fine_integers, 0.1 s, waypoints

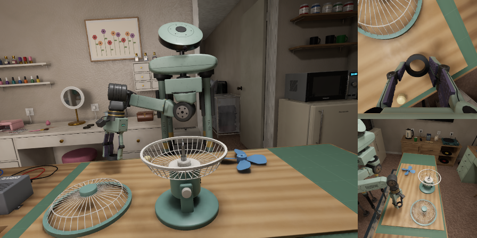R 572 -278 88, 16 -13 -98, -44 -90 5, 54. Base. Camera 1278 48 366, -98 -8 -21, -7 100 -6
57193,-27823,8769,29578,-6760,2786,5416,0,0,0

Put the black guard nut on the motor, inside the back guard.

60276,-24293,13780,28136,-3486,7012,4768,-3,56,1
